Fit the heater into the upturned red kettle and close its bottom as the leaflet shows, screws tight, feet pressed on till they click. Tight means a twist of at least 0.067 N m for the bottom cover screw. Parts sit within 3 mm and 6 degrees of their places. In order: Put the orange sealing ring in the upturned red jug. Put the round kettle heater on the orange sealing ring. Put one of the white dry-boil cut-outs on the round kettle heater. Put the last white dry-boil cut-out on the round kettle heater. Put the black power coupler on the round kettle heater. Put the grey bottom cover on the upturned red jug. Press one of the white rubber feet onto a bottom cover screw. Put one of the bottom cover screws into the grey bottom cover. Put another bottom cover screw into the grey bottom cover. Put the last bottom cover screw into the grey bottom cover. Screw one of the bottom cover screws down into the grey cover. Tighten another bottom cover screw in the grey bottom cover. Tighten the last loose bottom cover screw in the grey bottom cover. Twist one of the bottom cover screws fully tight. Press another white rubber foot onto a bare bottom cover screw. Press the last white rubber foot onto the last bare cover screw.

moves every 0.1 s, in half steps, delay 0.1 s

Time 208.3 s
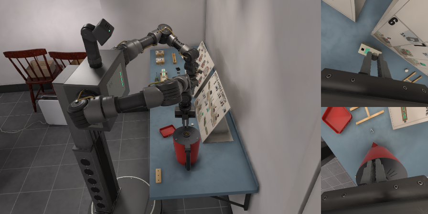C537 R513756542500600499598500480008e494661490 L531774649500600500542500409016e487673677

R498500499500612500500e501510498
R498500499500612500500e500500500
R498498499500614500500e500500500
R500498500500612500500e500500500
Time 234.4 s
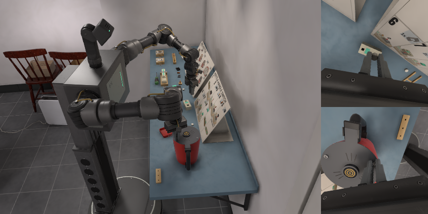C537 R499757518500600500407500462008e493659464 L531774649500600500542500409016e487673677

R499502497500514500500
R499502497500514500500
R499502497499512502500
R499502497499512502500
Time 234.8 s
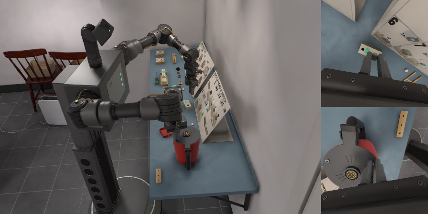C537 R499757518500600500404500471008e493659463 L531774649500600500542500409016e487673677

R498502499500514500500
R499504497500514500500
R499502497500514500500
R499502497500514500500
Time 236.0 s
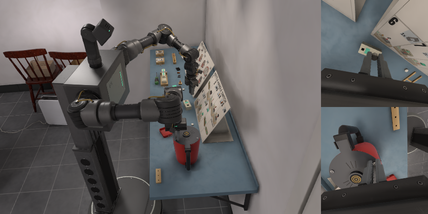C537 R499756518500600501400500499008e493661463 L531774649500600500542500409016e487673677

R499502497499512502500
R499502497499514502500
R499502497500514500500
R499502497500514500500
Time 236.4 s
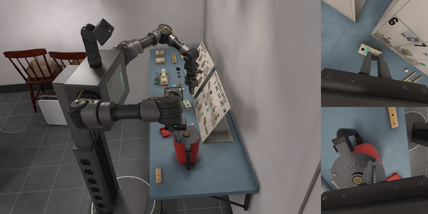C537 R499756518499600500400499509008e493662463 L531774649500600500542500409016e487673677

R499502497500514500500
R499504497500514500500
R499502497500512500500
R499502497499512502500
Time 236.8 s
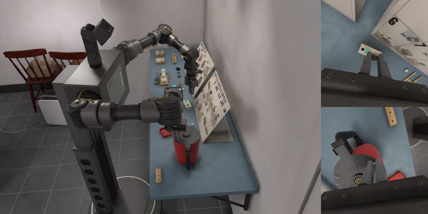C537 R499756518500600501402500519008e493663462 L531774649500600500542500409016e487673677

R499502497499512502500
R498502499500508500500
hold
hold
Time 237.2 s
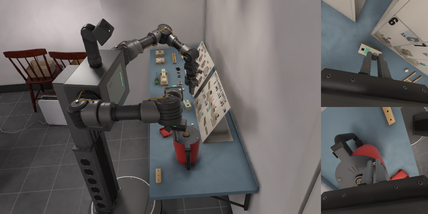C537 R499757518500600501403500524008e493663462 L531774649500600500542500409016e487673677

R499502497499502502511
hold
R499502497500500500500
hold
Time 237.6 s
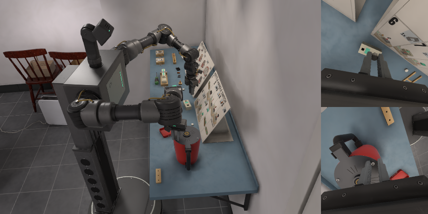C537 R499757517500600500403500525019e493663462 L530774649500600500542500409016e487673677

hold
hold
hold
R501470498498500499500e496456507 L499468497
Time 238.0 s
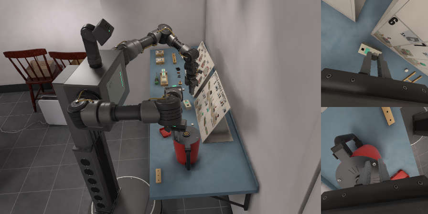C537 R499757517500600500403499525019e493663462 L531774649500600500542500409016e487673677

R501440488e488426499 L501438488500502500500
R494434455498502499500e480436458 L498438453500510500500
R484452420500506500500e471458421 L494456415502516501500
R485464396502506501500e463468401 L496470390502520501500
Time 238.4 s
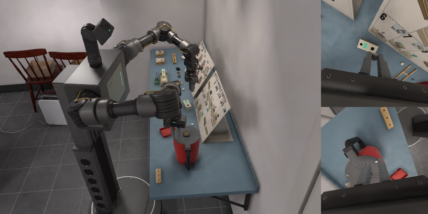C537 R498745509501600499404501527019e489650454 L530763640501600500536500407016e489667675

R487472389502506501500e456476396 L500478385500522500500
R486474390500510500500e449480399 L499482386499522502500
R483474395499516502500e443482405 L497484392499522502500
R481472394499520502500e436484405 L495482391500522500500
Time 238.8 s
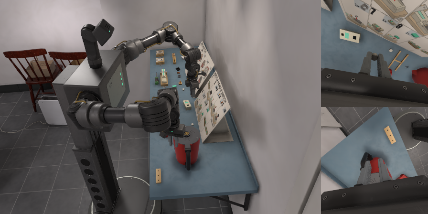C537 R495739485500600500406500534019e478646432 L530759615500600501520501402016e501664662

R482472392500522500500e430486410 L496480390500520500500
R484476391500524500500e427478423 L496480387500520500500
R484476391499526502500e421472431 L496482387498522499500
R486474395499530502500e420480435 L496482390497522501500
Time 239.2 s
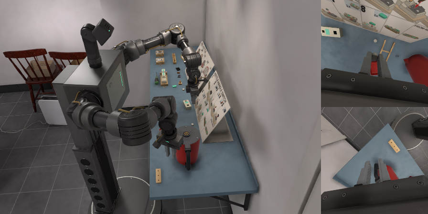C537 R492734465500600500412500548019e467643417 L529755594500600501507501400016e509662648

R485472396500536500500e420494440 L497482392499522502500
R485472396498538499500 L498482391500522500500
R484474391497538501500 L496482390500522500500
R484474391499538502500e426496460 L496482390500520500500e510468394
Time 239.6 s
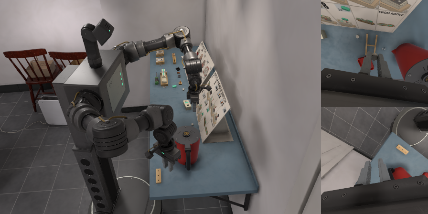C537 R489728442500600500428500569019e449640403 L529751571500600500490500400016e515659627

R484474394500540500500e427488469 L496482390498520499500e504464390
R484472394498542499500e434496473 L498480391498522499500
R485472396497542501500e444506475 L496480390498522499500
R486478409499536502500e457508481 L498482391500522500500
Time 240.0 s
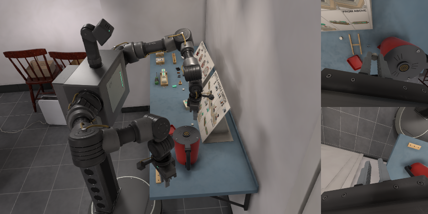C537 R485722419500600500452500588019e433640396 L528747547500600500475500403016e517654604

R491482427500530500500e468498491 L498482391500522500500
R494490458497518501500 L498484391500520500500
R498494484497506501500 L497490400498520499500
R500498500 L499512437498514499500
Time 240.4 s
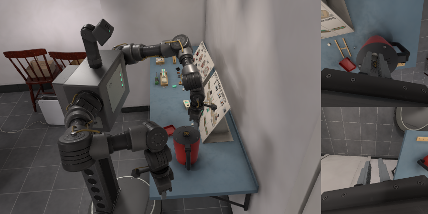C537 R483719406500600500468499595019e425641393 L528744523500600501460501408016e513652581

L500532474
L502528494
hold
hold
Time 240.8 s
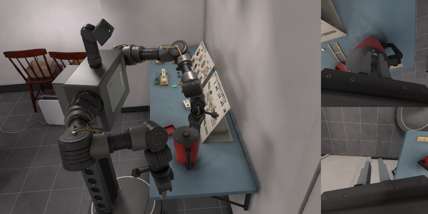C537 R484719406499600500468500595019e426640393 L528748517500600500456500410016e511656572

hold
hold
hold
L501502503
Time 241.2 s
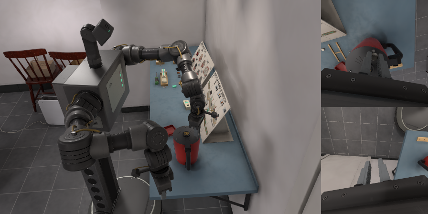C537 R483719406500600500468500595019e426640393 L527748517500600500456500410016e511656572

L501506506
L501510506
L501510503
L499510502
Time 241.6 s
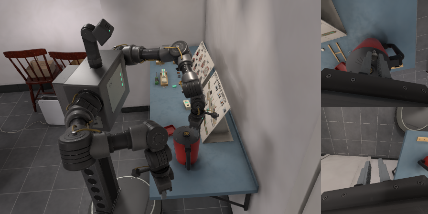C537 R484719406499600500468500595019e426640393 L528750518500600500456500410016e511657572

L500510500
L502512501
L500512500
L499510502
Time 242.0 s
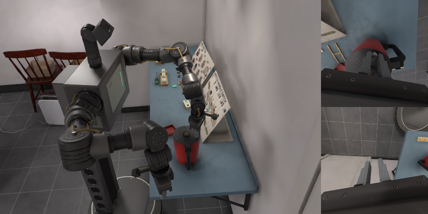C537 R484719406499600500468500595019e426640393 L528752518500600500456500410016e511659572

L500510500
L500510500
L500510500
L500510500
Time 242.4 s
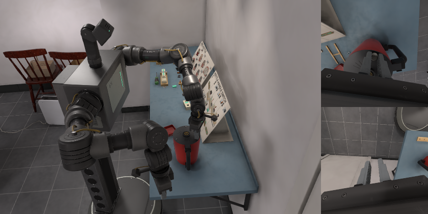C537 R484719406499600500468500595019e426640393 L528754518500600500456500410016e511660572

L500512500
L499508502
L499506502
hold
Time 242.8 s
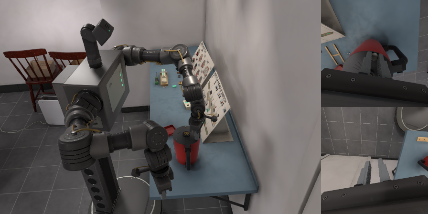C537 R483719406500600500468500595019e426640393 L528756518500600500456500410016e511661572

hold
L500500500
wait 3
L500500500500500500515
L500500500500500500510
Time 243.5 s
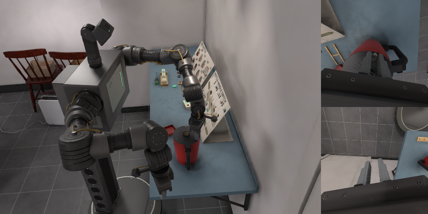C537 R483719406499600500468500595019e426640393 L528756518500600500456500410016e511661572

hold
hold
hold
hold
L499470504
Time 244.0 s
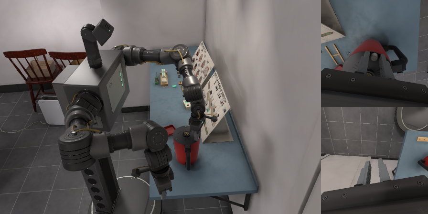C537 R483719406499600500468500595019e426640393 L528756518500600500456500410026e511661572

L498442513
L498442547500492500500
L499460585500484500509
L500472608500480500500
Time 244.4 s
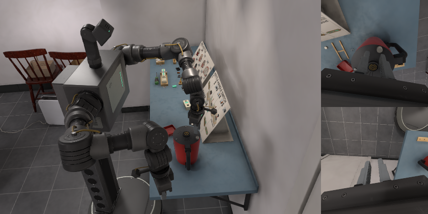C537 R483720406500600500468500595019e426640393 L527745527501600500461500408026e514653583

L500482613500478500500
L500494613502478501500
L499504610501478503500e505498604
L499522607501478503500e501508599
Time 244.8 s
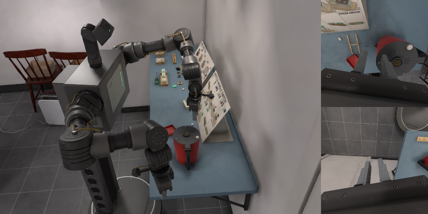C537 R484719406499600500468500595019e426640393 L528743548501600500474500403035e516652601

L499540600500480500500
L499560593500484500500
L500572587500486500500
L499580581502484501500
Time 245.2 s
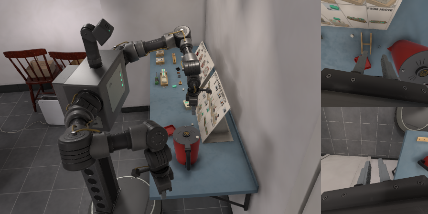C537 R483719406500600500468500595019e426640393 L527753569500600500488500401035e516656621

R500500500 L500580577500484500500
L498580575500486500500
L498580575500486500500
L499584571500486500500e484548547
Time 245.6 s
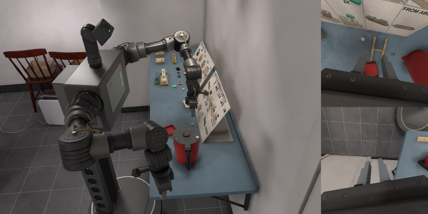C537 R483719406500600500468500595019e426640393 L527773588500600500501500400035e513672638

L500586562501488498500
L501578539
L500560514500498500500
L500532500
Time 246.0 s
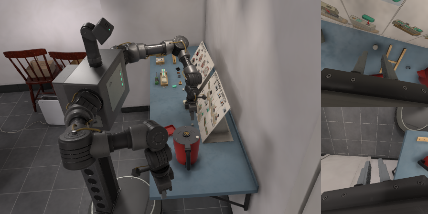C537 R484719406499600500468500595019e426640393 L527789597500600500506500400035e511681642

hold
hold
hold
L503516499
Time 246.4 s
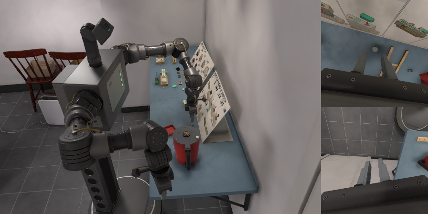C537 R483719406499600500468500595019e426640393 L527790596500600500506500400035e511682642

L504534498
L501538498
L501534498
L500530500
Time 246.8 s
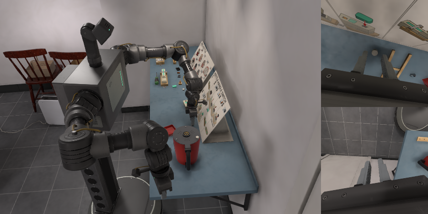C537 R484719406499600500468500595019e426640393 L527796596500600500506500400035e512686640

L500526500498500499474
L499516502
hold
hold
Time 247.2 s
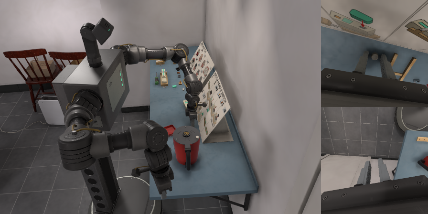C537 R484719406499600500468500595019e426640393 L527801596500600500506500400017e511690639

hold
hold
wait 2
L500470500
L499438497
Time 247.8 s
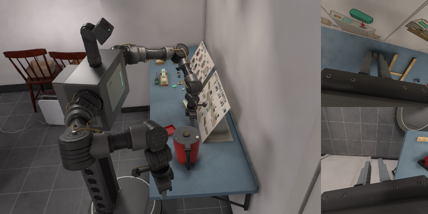C537 R484719406499600500468500595019e426640393 L527801596500600500506500400016e511690639

L498416489
L494406479502502501500e508434498
L489406462502514501500
L484418444502528501500
